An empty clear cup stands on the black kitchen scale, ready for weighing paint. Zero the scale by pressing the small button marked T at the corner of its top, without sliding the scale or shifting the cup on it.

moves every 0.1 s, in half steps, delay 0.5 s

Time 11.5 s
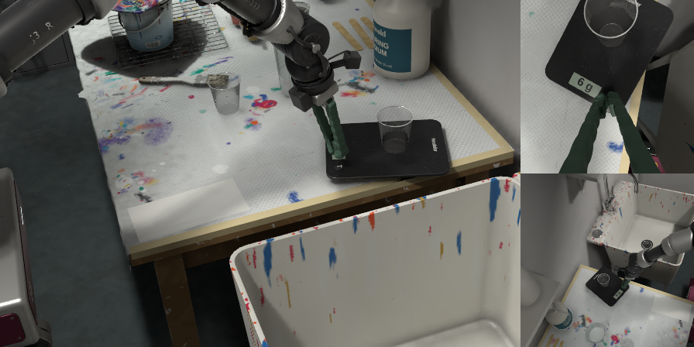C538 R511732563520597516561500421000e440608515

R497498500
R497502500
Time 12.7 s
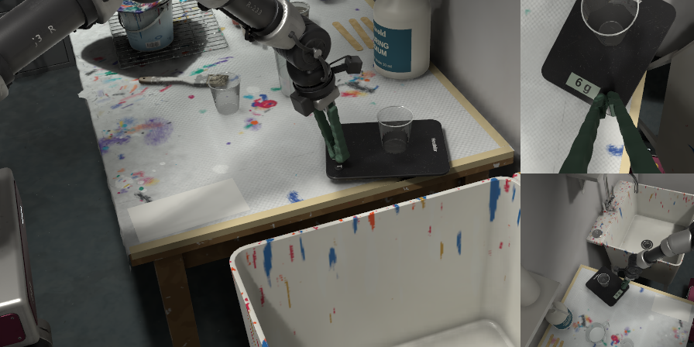C538 R512735563520597516561500421000e440611515

R496508498
R497508500
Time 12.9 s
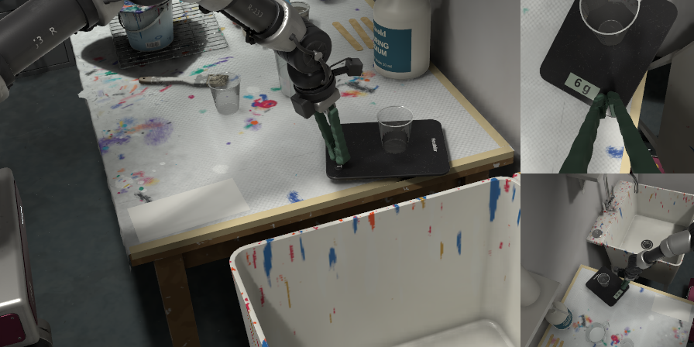C538 R512736563520597516561500421000e441612515

R497510500
R496498498
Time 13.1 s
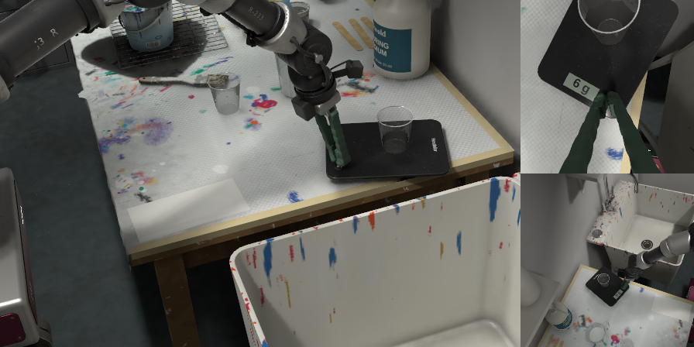C538 R512737563520597516561500421000e441612515

hold
hold
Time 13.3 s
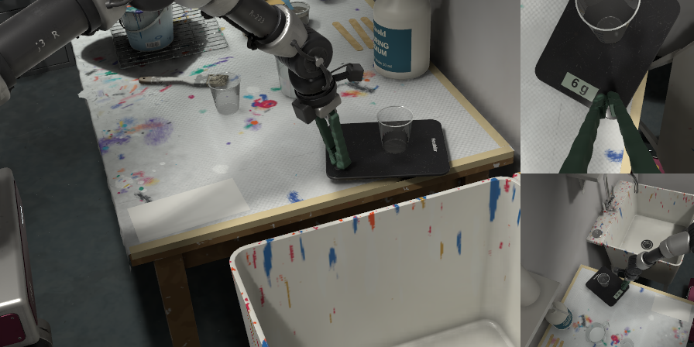C538 R512738563520597516561500421000e441613515

hold
hold
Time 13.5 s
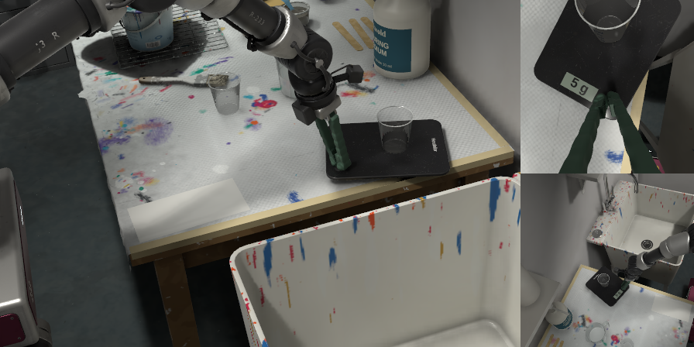C538 R512739563520597516561500421000e441614515

hold
R497484500
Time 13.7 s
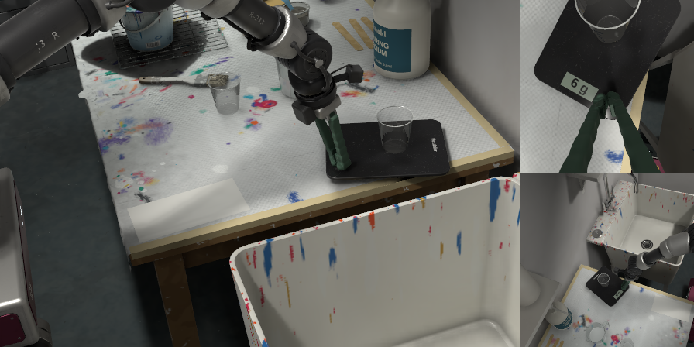C538 R512739563520597516561500421000e441613515

R496466498
R492446496
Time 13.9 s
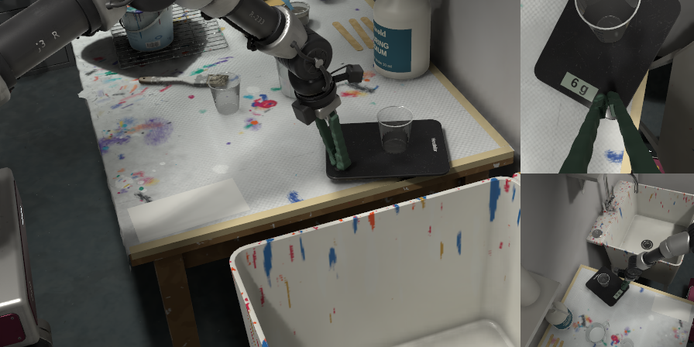C538 R512738563520597516561500421000e441613515

R489436493500500500540
R487424490500500500540
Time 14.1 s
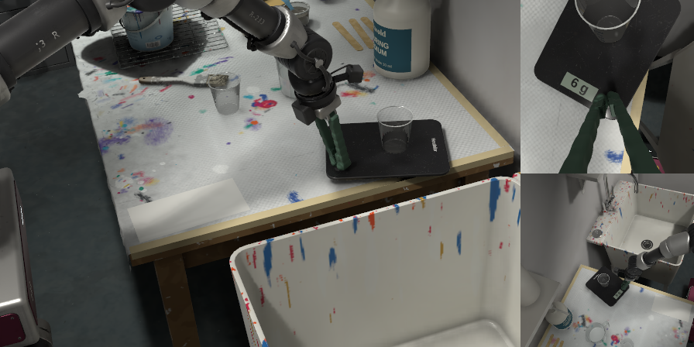C538 R512739563520597516561500421000e441613515

R481420487500500500540
R476420484500500500540
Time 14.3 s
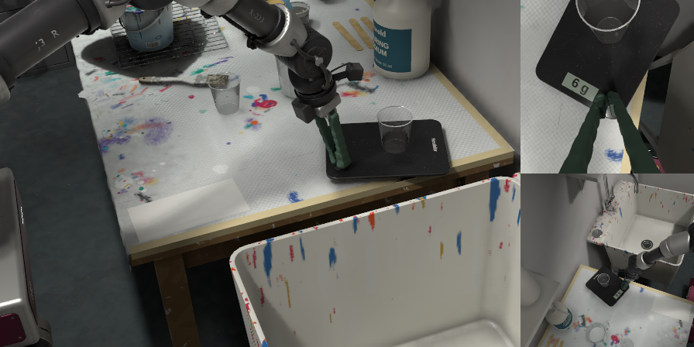C538 R512735563520597516561500421000e441611515

R473424480500500500540
R473436480498500501540
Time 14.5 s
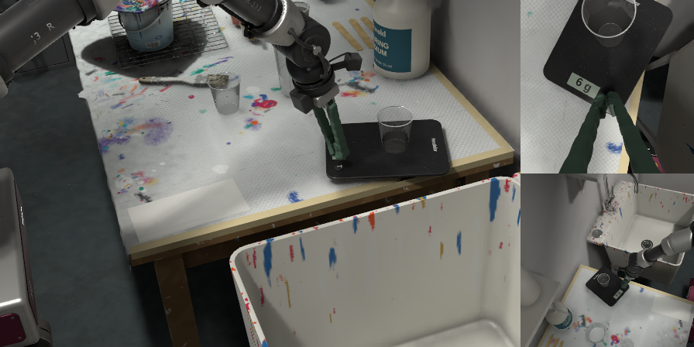C538 R511729562520597516561500421000e439605514

R478450482498500501523
R481464487
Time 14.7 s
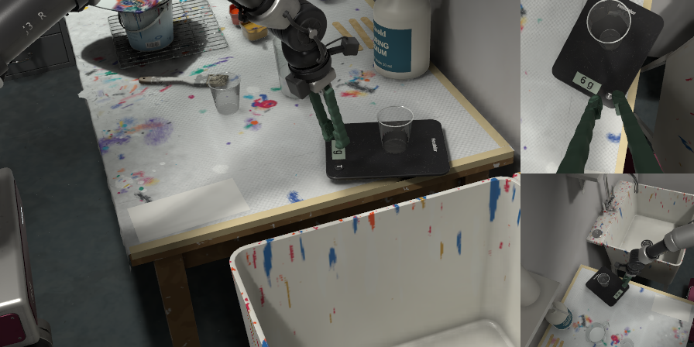C538 R510720561521596516561501421039e437597512

R487476490
R491488495
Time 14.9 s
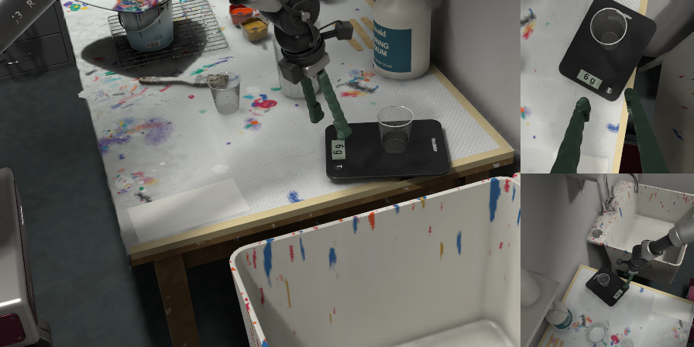C538 R507712559521596517561501421073e434590509

hold
hold
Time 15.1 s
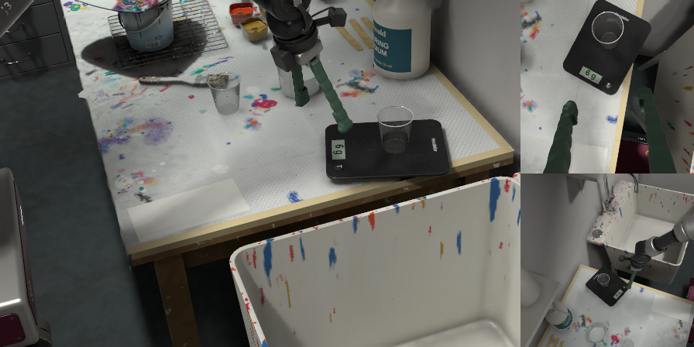C538 R505707557521596516561500421096e431585508

hold
hold
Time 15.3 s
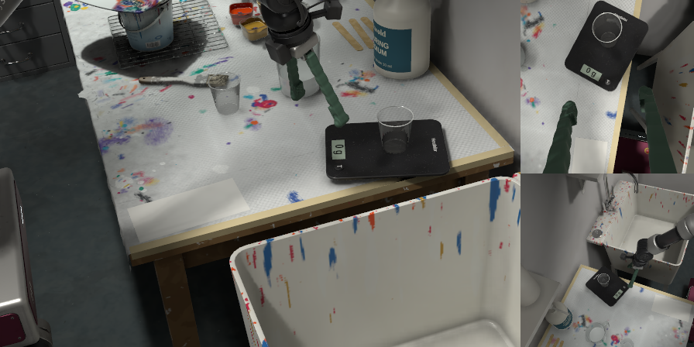C538 R504704556521596516561500421096e430582507

hold
hold
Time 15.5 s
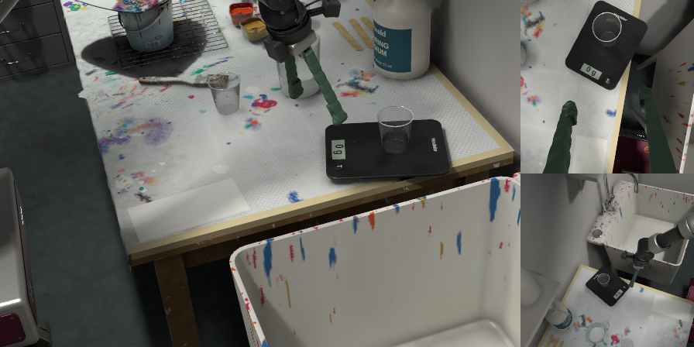C538 R503704556520597516561500421096e430582507

hold
hold
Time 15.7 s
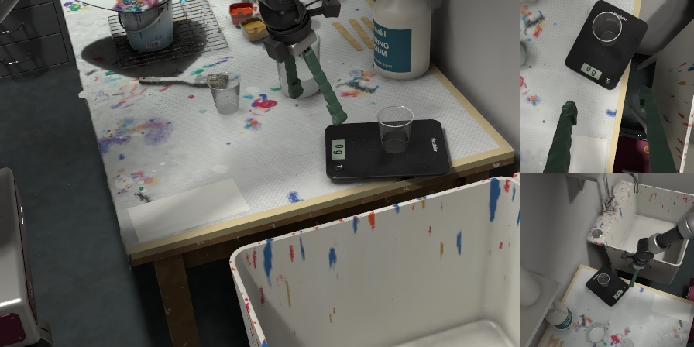C538 R504704556520597516561500421096e430582507

hold
hold
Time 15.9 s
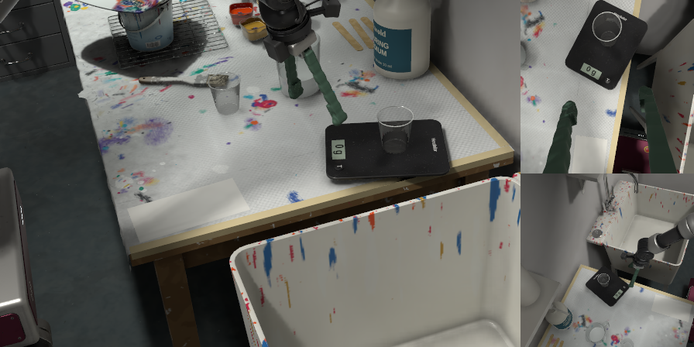C538 R504704556520597516561500421096e430582507

hold
hold
